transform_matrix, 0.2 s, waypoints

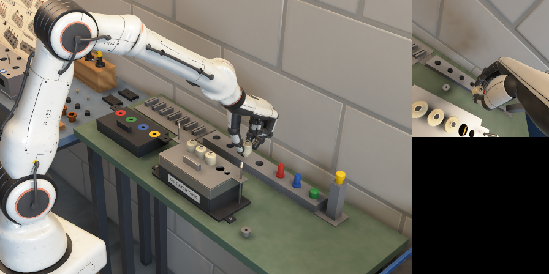R 654 -192 124, 2 -1 -100, 98 -22 2, 21, tips 22 46 176, 34 88 178, 9 88 178, -15 61 79, -31 60 72. Base. Camera -577 -896 1059, 69 47 -54, 57 -82 2
matrix: 0.220 0.975 0.016 0.654 0.976 -0.219 -0.006 -0.192 -0.002 0.017 -1.000 0.124; gripper: 0.021; thumb: 0.022 0.046 0.176; index: 0.034 0.088 0.178; middle: 0.009 0.088 0.178; ring: -0.015 0.061 0.079; little: -0.031 0.060 0.072
base: 0.000 0.000 0.000

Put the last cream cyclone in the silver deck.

matrix: 0.212 0.977 0.003 0.576 0.977 -0.212 0.000 -0.178 0.000 0.003 -1.000 0.156; gripper: 0.007; thumb: 0.023 0.059 0.172; index: 0.033 0.081 0.176; middle: 0.009 0.083 0.176; ring: -0.015 0.062 0.079; little: -0.030 0.059 0.073
